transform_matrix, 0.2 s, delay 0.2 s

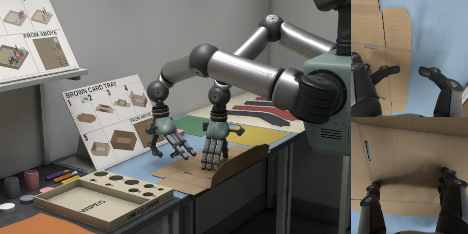R 485 -28 17, 1 1 -100, -10 100 1, 126, tips 0 -76 145, 23 74 146, 0 74 146, -23 74 147. L 633 74 33, -15 1 -99, 99 -7 -15, 36, tips 0 28 129, 23 -101 130, 0 -26 130, -23 -101 130. Base. Camera -356 1613 646, 51 -82 -25, -85 -52 -1
right matrix: -0.995 -0.096 0.014 0.485 -0.096 0.995 0.007 -0.028 -0.015 0.006 -1.000 0.017; gripper: 0.126; thumb: 0.000 -0.076 0.145; index: 0.023 0.074 0.146; middle: 0.000 0.074 0.146; ring: -0.023 0.074 0.147
left matrix: 0.075 0.986 -0.146 0.633 0.997 -0.074 0.013 0.074 0.002 -0.147 -0.989 0.033; gripper: 0.036; thumb: 0.000 0.028 0.129; index: 0.023 -0.101 0.130; middle: 0.000 -0.026 0.130; ring: -0.023 -0.101 0.130
base: 0.000 0.000 0.000

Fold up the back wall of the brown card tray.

right matrix: -0.995 -0.102 0.007 0.483 -0.102 0.995 0.004 -0.029 -0.007 0.003 -1.000 0.022; thumb: 0.000 -0.072 0.147; index: 0.023 0.071 0.148; middle: 0.000 0.073 0.147; ring: -0.023 0.073 0.147
left matrix: 0.076 0.977 -0.201 0.632 0.997 -0.072 0.025 0.075 0.010 -0.203 -0.979 0.033; index: 0.023 -0.103 0.129; ring: -0.023 -0.103 0.129
